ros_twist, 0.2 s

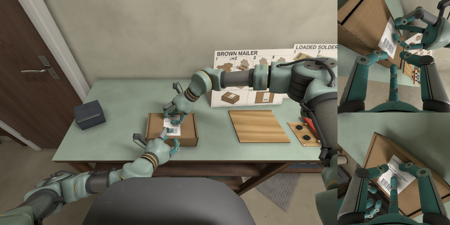R 525 -9 945, 0 50 -87, 1 -87 -50, 29, tips 0 -22 146, 20 10 147, -19 12 146. L 414 -6 955, 81 -41 -41, 45 -1 89, 31, tips 0 24 147, 20 -12 146, -20 -12 146. Base. Head 0 49. Camera 103 -1 1460, 66 0 -75, 0 -100 0

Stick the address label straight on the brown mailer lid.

right_twist: {linear: {x: -0.061, y: 0.000, z: -0.003}, angular: {x: 0.00, y: 0.00, z: 0.00}}
right_gripper: {position: 0.034}
right_thumb: {thumb_x: 0.000, thumb_y: 0.000, thumb_z: 0.000}
right_index: {index_x: 0.000, index_y: 0.000, index_z: 0.000}
right_middle: {middle_x: -0.003, middle_y: -0.005, middle_z: 0.003}
left_twist: {linear: {x: -0.004, y: 0.156, z: 0.058}, angular: {x: -0.02, y: 0.00, z: -0.70}}
left_gripper: {position: 0.031}
left_thumb: {thumb_x: 0.000, thumb_y: 0.000, thumb_z: 0.000}
left_index: {index_x: 0.000, index_y: 0.000, index_z: 0.000}
left_middle: {middle_x: 0.000, middle_y: 0.000, middle_z: 0.000}
cmd_vel: {linear: {x: 0.000, y: 0.000}, angular: {z: 0.00}}
head: {pan: 0.00, tilt: 0.00}
